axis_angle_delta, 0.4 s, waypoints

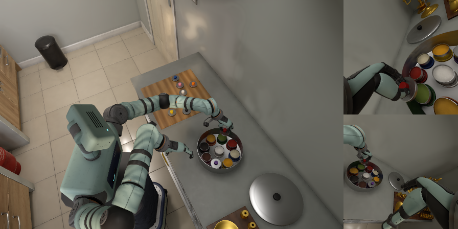R 404 21 367, 0 -1 -100, 100 0 0, 81, tips 13 -10 103, 18 89 104, 3 90 105. L 625 290 111, -1 0 -100, -98 19 1, 14, tips 13 -26 104, 18 -52 105, 3 -52 106. Base. Camera 489 -365 1232, -12 55 -82, 99 8 -9

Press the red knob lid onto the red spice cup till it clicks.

right position: 0.0 0.0 0.0; rotation: 0.99 -0.02 -0.17 0.3
left position: 4.5 -4.4 -0.1; rotation: 0.07 -0.10 -0.99 3.4; gripper: 0.0; thumb: 0.1 -1.2 -0.4; index: 0.0 0.7 -0.2; middle: 0.0 0.5 -0.2
base: 0.0 0.0 0.0
